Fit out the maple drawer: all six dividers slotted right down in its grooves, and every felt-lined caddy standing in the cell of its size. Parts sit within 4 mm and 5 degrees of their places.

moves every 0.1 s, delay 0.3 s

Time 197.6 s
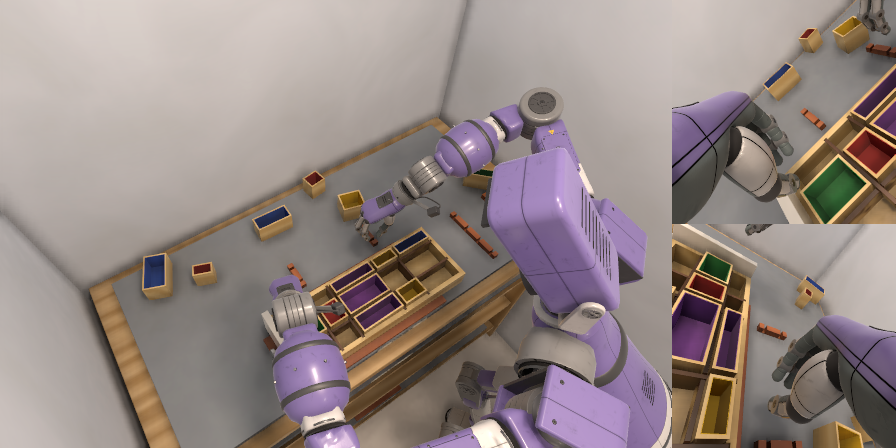C554 R523740421492600498404491475016t515531625i523562626m506562625r490540566e618676453 L478728357500600500532500405020t514471624i521434626m504438626r490460566e510681264

R492508558502493496500
R493511548502494497500
R496511532502496498500
R498511518501498499500
R499506508
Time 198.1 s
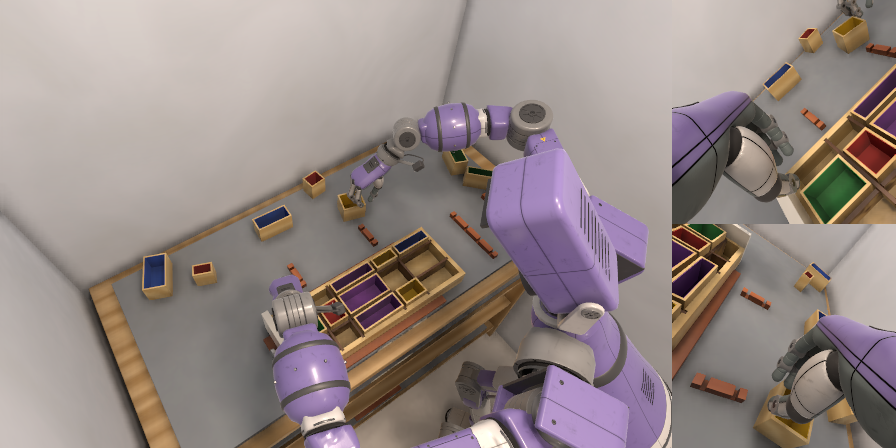C554 R520744451499600499408498460016t515531625i523562626m506562625r490540566e612684453 L478728357500600500532500405020t514471624i521434626m504438626r490460566e510681264

R499502503
hold
hold
R501504500
R501508499501500500500
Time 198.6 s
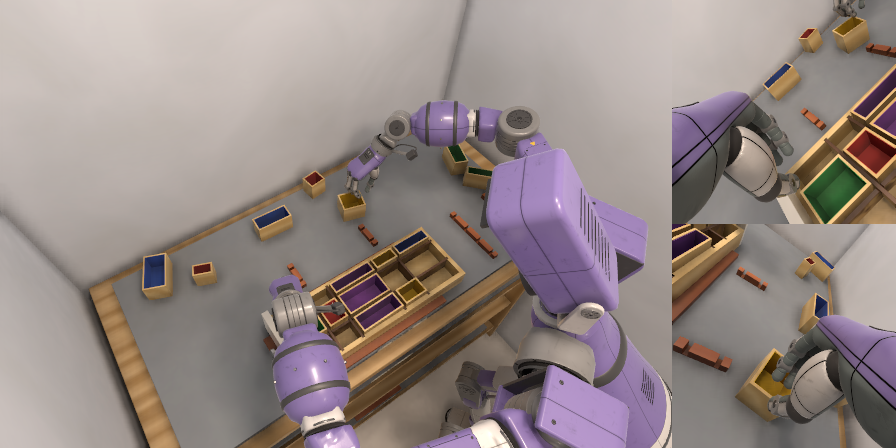C554 R519748459500600499410500457016t515531625i523562626m506562625r490540566e610686453 L478728357500600500532500405020t514471624i521434626m504438626r490460566e510681264

R500513499e497502500
R500515500e498501499
R500514500e496504500
R500512500
R501509500
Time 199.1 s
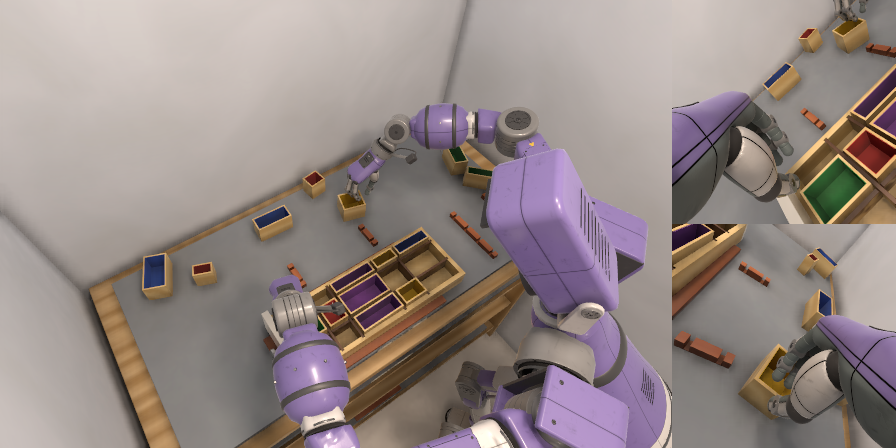C554 R519752458500600500410500457016t515531625i523562626m506562625r490540566e609687453 L478728357500600500532500405020t514471624i521434626m504438626r490460566e510681264

hold
R500500500
hold
Rt500506500i498497500m498496500
Rt502516496i498493498m499493497
Rt503517495i499493498m499493497
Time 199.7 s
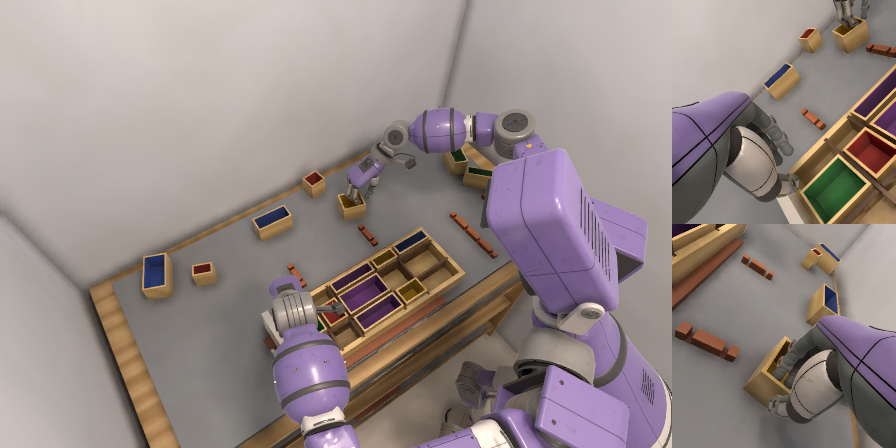C554 R520756458500600500410500457016t515531625i523562626m506562625r490540566e609689453 L478728357500600500532500405020t514471624i521434626m504438626r490460566e510681264

Rt503516494i499493498m500493497
Rt503517492i499493497m499493496
Rt502517492
Rm500493496
hold
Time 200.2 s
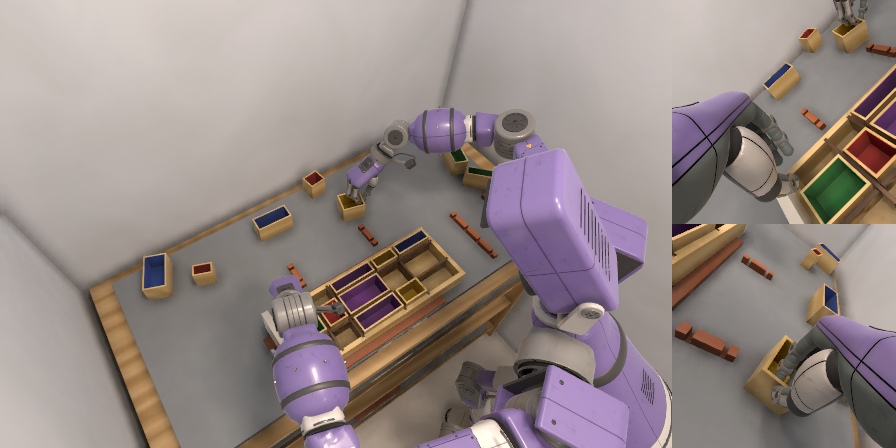C554 R520756458500600500410500457000t517543622i522558625m504556623r490540566e609689453 L478728357500600500532500405020t514471624i521434626m504438626r490460566e510681264

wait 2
R500491500
R500481500
R500467498
R503458493500499500500
R509452481499496501500e516479501 Le499500500
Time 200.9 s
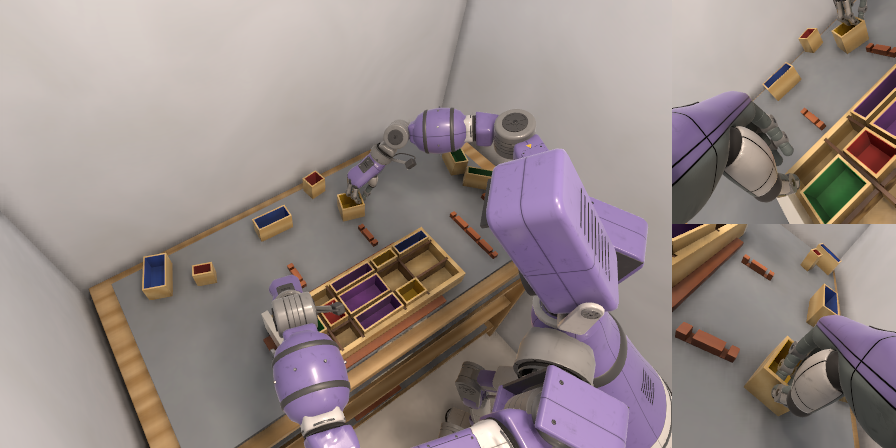C554 R519753458500600500410500457000t517544622i521559624m504556622r490540566e609687453 L478728357500600500532500405020t514471624i521434626m504438626r490460566e510681264

R516454467498494502500
R523469454498493503500
R527486445498491503500
R529499442497490503500
R529504439496489503500e526505501
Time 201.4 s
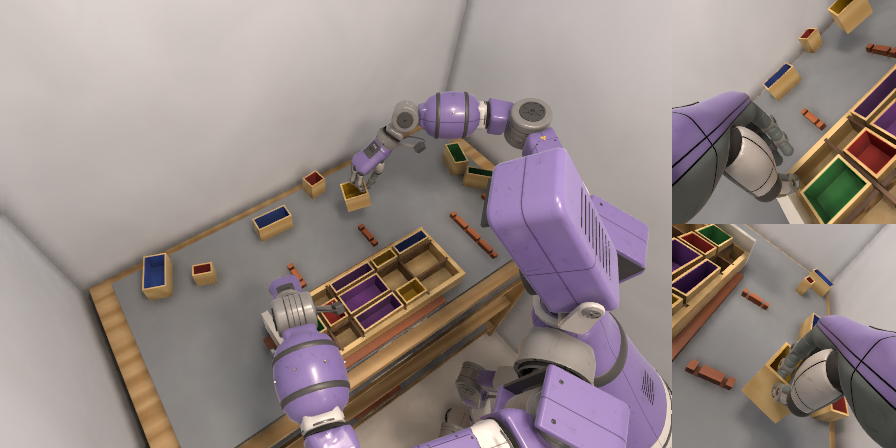C554 R524732449498600499412498452000t517544621i521559625m504556622r490540566e619679454 L477728357500600500532500405020t514471624i521434626m504438626r490460566e510681264

R530507438496490503500e521504500
R529508439496490503500e518504500
R527510444496490503500e512506500
R523510453496492502500e507505500
R516512467497494501500
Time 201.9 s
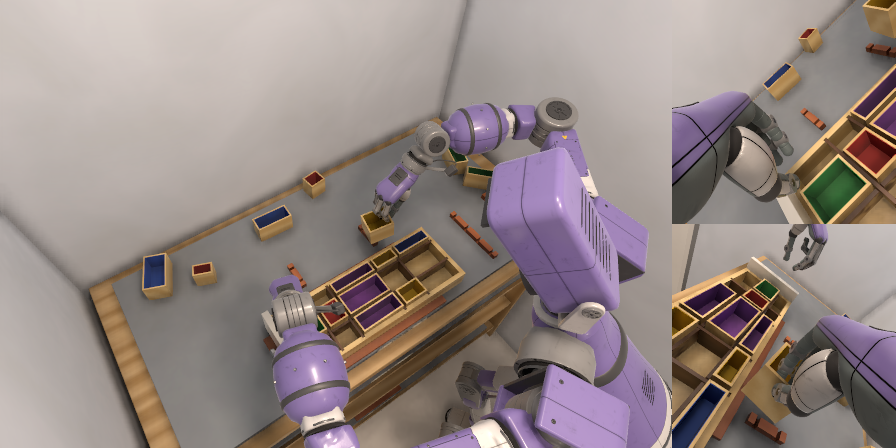C554 R538732418492600494422490438000t517544621i521559625m504556622r490540566e631682454 L478728357500600500532500405020t514471624i521434626m504438626r490460566e510681264

R510512479498496501500
R504508491
R502503497
hold
R500500500
